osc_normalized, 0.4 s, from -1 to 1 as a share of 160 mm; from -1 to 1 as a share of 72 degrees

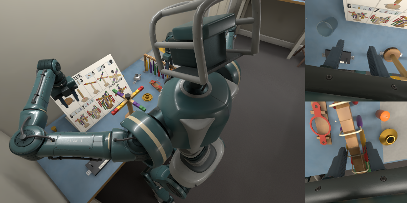R 435 -356 136, 0 0 -100, 13 -99 0, 37. L 500 285 256, 0 -1 -100, 1 -100 1, 46. Base. Camera -150 354 851, 47 -44 -76, -70 -71 -3

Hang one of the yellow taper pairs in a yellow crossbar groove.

[0.000, 0.000, 0.000, 0.000, 0.000, 0.000, 0.43, 0.000, 0.000, 0.000, 0.000, 0.000, 0.000, 0.17, 0.000, 0.000, 0.000]
